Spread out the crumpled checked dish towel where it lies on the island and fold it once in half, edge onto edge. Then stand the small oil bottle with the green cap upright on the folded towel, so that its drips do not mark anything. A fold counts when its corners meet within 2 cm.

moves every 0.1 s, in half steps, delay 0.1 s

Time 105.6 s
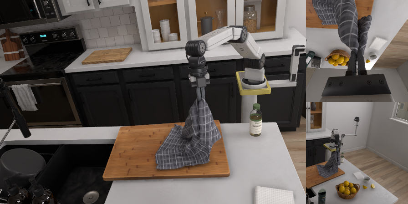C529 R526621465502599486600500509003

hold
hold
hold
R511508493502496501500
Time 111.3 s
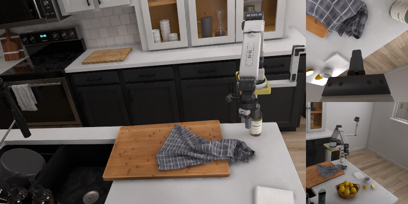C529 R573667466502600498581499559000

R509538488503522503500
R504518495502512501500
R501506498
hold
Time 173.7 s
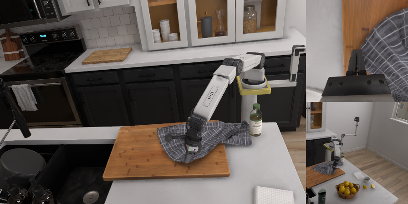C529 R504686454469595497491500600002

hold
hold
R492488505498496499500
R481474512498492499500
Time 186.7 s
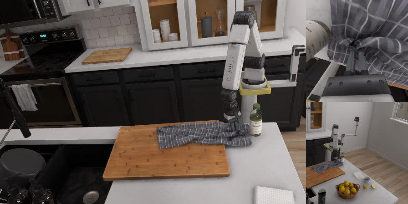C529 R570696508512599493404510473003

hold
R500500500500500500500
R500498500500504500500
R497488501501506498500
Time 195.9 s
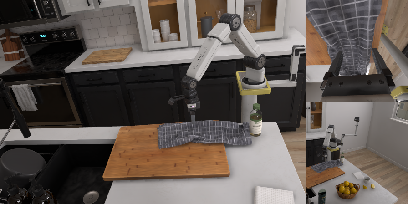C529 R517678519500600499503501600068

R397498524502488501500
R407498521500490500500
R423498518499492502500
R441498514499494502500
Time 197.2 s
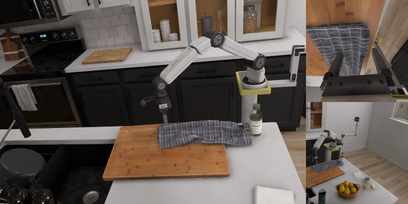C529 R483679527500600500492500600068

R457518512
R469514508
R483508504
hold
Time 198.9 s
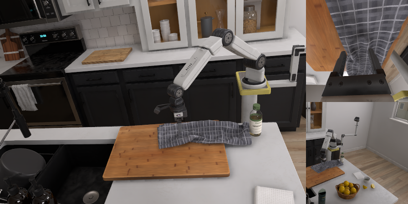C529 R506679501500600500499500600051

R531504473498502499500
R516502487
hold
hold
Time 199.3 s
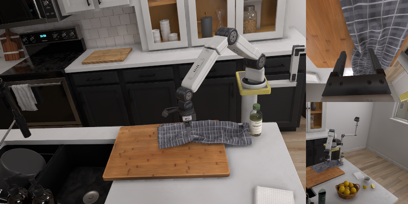C529 R512679496500600500500500600051

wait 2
R501510503500494500496
R501520503500486500491
R503530503500482500500
R501534503500482500500
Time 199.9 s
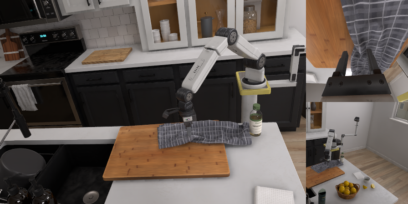C529 R512681496500600499495501600042

R501536503500488500500
R502536501
R502532501
R500524500500500500484
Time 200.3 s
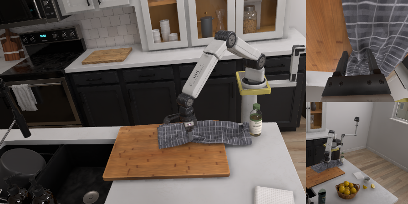C529 R512690497500600499487501599042

R500514500500498500500
R500504500500496500472
hold
R500500500500502500494
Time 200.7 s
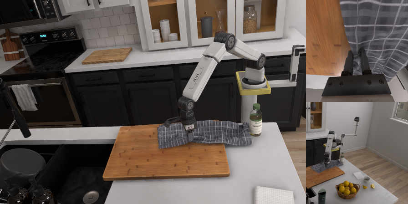C529 R512692497500600499485501599013

R500500500500502500494
R500500500500498500495
R500500500500498500500
R500500500500502500500
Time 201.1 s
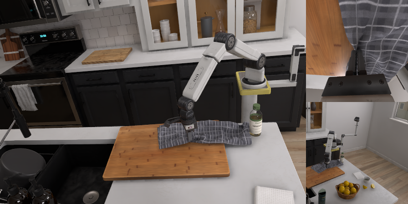C529 R512692497500600499485501599002

hold
R500500500500498500500
R500498500500498500500
R499498497500504500500
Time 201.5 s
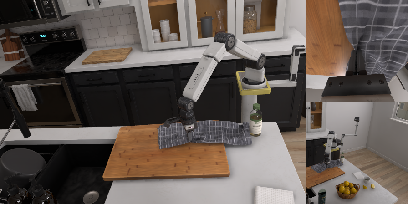C529 R512692497500600499485501599002

R497498490500508500500
R499500480500510500500
R497498473500514500500
R495498468500514500500
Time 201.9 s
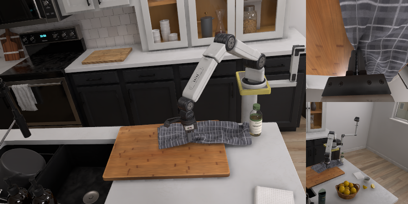C529 R512692495500600499490501599002

R496498471500512500500
R498498478500510500500
R498500489500508500500
R500500496
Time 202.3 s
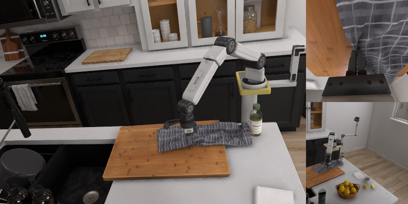C529 R511691488500600500500500600002

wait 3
R500502500500500500522
R500500500500500500525
R500488500
R497472501500500500535
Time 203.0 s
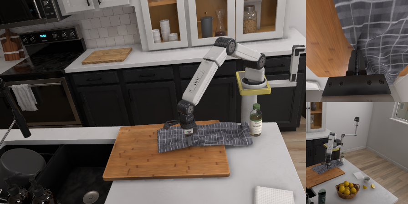C529 R511691488500600500500500600002

R489456513500498500500
R478448526500496500540
R458458549500494500529
R443476566500490500518
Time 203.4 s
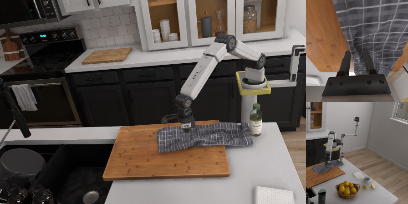C529 R508682492500600499498501600047

R437484577500488500500
R438486575500488500507
R443488568502490501500
R451492556502492501503
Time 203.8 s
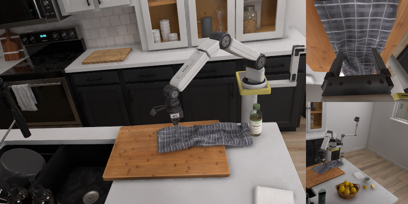C529 R496679506500600499491501600065

R466494541
R477496528500496500500
R490498515
hold
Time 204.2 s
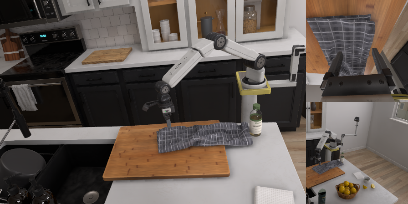C529 R488677516500600500486500599068

hold
hold
R487506506500494500500
R474512514500488500500
R461518524500480500500
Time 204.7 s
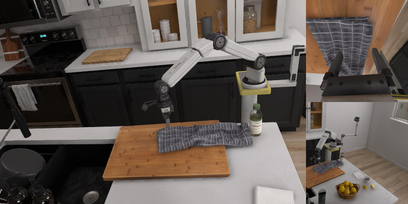C529 R487677516500600500484500599068

R455520528500476500500
R459518523500478500500
R470512517500484500500
R484506509
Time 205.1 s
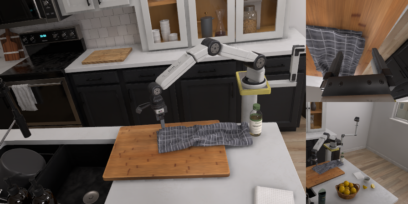C529 R478681522500600500470500595068

hold
hold
R502500501500500500500
hold
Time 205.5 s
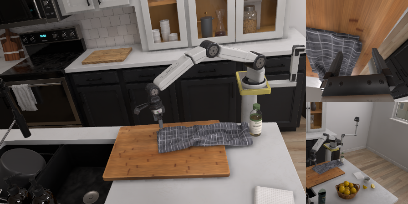C529 R476682523500600500466500594068

R500500500500498500500
R500500500500486500500
R502500501500470500495
R506502500500448500500
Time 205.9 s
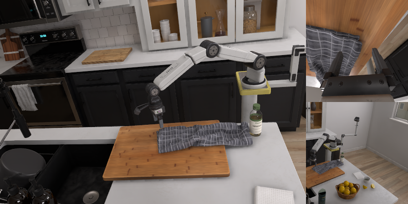C529 R476682523500600500460500591068

R508502501500430500494
R510502502500416500500
R511502504500408500496
R511502504500404500500
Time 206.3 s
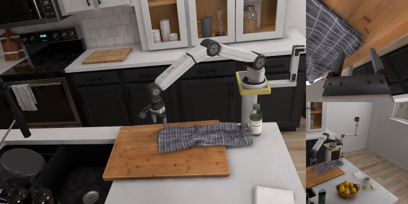C529 R479683523500600500414500551055

R512502502500404500495
R510502502500404500500
R510502502498402499500
R511502504498402499496
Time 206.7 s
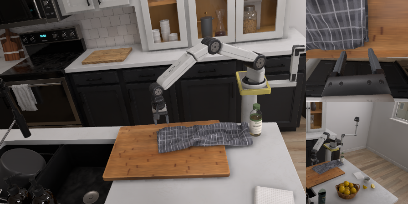C529 R481683524500600500402500482050

R511502504500404500500
R511502504499404502496
R512502502500404500500
R510502502500406500497
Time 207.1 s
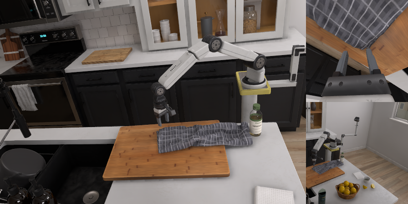C529 R483683525500600500437500422042

R508500501500412500500
R507500503500424500500
R507502503500444500500
R506502502500462500500
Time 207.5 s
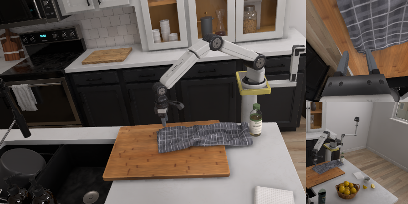C529 R485684525500600500487500401039

R502500501500480500500
R500500500
hold
hold
R497512497500500500503
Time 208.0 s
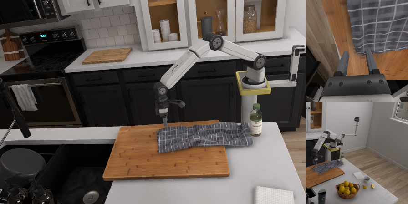C529 R485684525500600500496500400039

R496524494500500500506
R494532493
R494534493
R497534497
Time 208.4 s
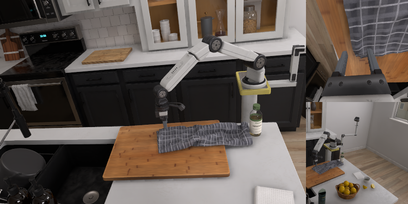C529 R484688524500600500496500400045

R501526498500500500489
R500514500500498500500
R500504500500496500480
R500500500500498500500
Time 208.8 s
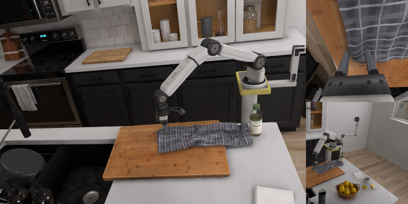C529 R484693524500600500497500400034

R500500500500502500490
R500500500500502500490
R500500500500498500503
R500500500500500500500
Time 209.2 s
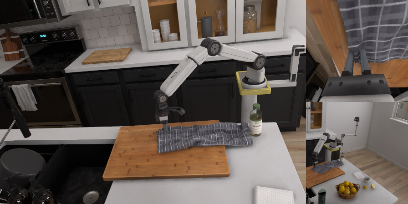C529 R484693524500600500497500400015

hold
R500494500500502500494
R501488498
R499484497500500500493
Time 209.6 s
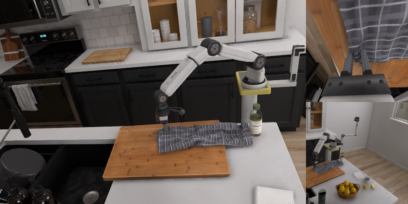C529 R484693524500600500496500400012

R499486497500500500494
R500490500500498500500
R500496500500496500495
R500500500500500500500
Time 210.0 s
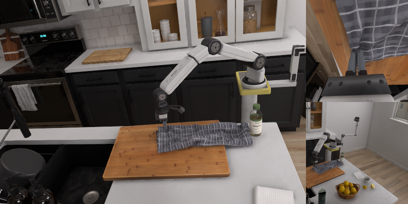C529 R484690523500600500497500400003

R500500500
hold
R500500500500498500500
R500496500500500500500
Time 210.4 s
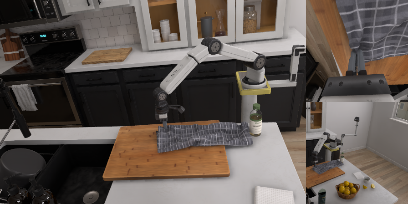C529 R484690523500600500497500400002

R500492500500502500500
R500492500
R500496500500502500500
hold
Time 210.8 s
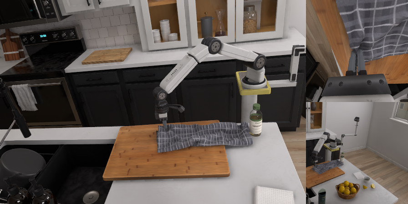C529 R484689523500600500497500400002

R500500500
hold
R498500499
R489502496
R479504492
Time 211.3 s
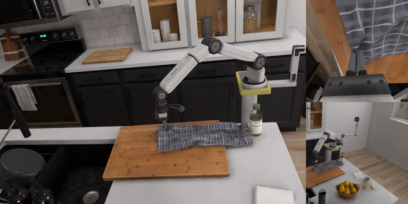C529 R483689523500600500496500400002

R479510492
R485514494
R493512497
R496504499
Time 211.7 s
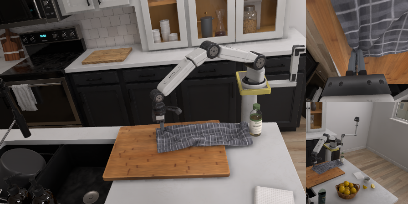C529 R480691522500600500496500400002

hold
hold
R494494498
R488490498
R488498498
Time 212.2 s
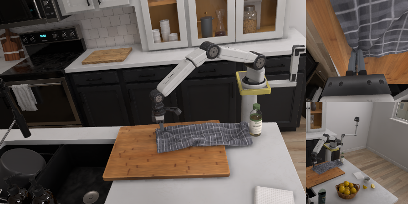C529 R479691522500600500496500400002

R491508497
hold
hold
hold
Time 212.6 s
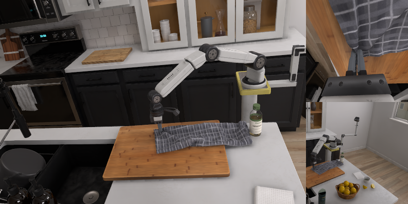C529 R477691521500600500496500400002

R500500500500500500511
hold
hold
hold
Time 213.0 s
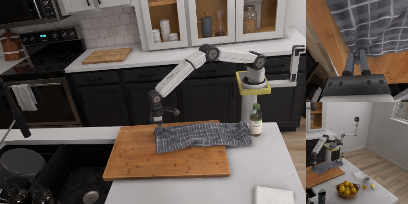C529 R477691521500600500496500400013

R500500500500500500504
R500496500
R500490500500500500503
R500482500
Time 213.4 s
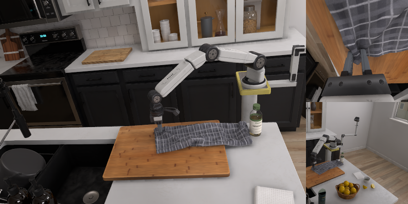C529 R477690521500600500496500400020

R504476501500500500516
R514468503
R520462503500500500512
R523470502
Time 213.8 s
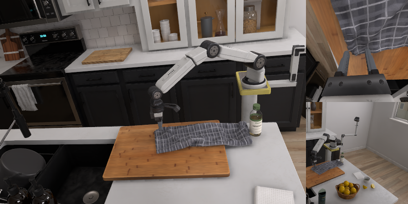C529 R480684522500600500496500400048

R521482501
R513492500
hold
hold
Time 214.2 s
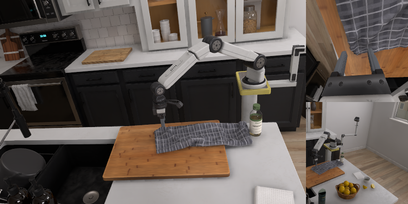C529 R482681522500600500496500400048

hold
R492502486500502504497
R483504470501502509494
R473506453501504513500
R468508448500506517500
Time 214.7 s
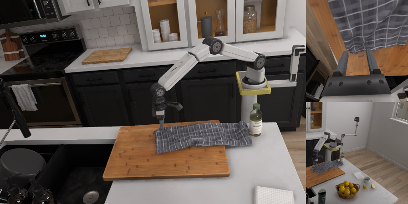C529 R479682516494600501494500400042

R473508453499506515500
R480506467500504511500
R490502481
R496500494
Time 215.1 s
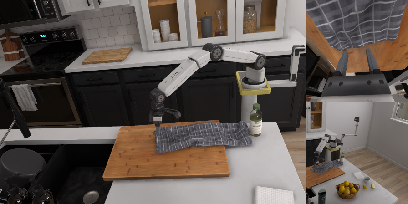C529 R475683509487599501491500400042

hold
hold
R515494501499502497503
R531486503500506496513
R552476504499508491500
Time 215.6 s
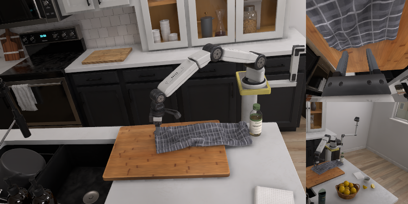C529 R476683509487599501491500400045

R571470505499510487513
R587468507497514484500
R598472507497516484500
R603478509498514489500
